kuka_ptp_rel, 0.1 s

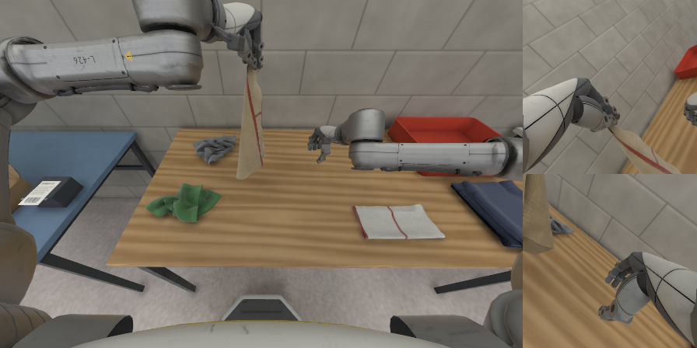R joints 65 71 -77 129 38 -59 81, 618 -202 184, 7 9 -99, 98 17 9, 48, tips 13 19 134, 25 83 135, 6 83 136, -11 84 131. L joints 89 57 -61 131 43 -71 70, 612 17 482, 49 -17 -86, -72 48 -50, 0, tips 18 -49 134, 28 -54 136, 6 -52 136, -11 -51 131. Torso joints 725. Base. Head 0 49. Camera 134 -1 621, 66 0 -75, 0 -100 0

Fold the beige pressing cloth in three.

R: PTP_REL {A1 0.00, A2 -0.03, A3 -0.01, A4 -0.07, A5 0.03, A6 0.04, A7 -0.04}
R: GRIP(48.4)
L: PTP_REL {A1 0.18, A2 0.02, A3 0.17, A4 -0.01, A5 0.27, A6 -0.27, A7 0.22}
L: GRIP(0.1)
L: SET_middle({middle_x 0.1, middle_y 0.0, middle_z 0.9})
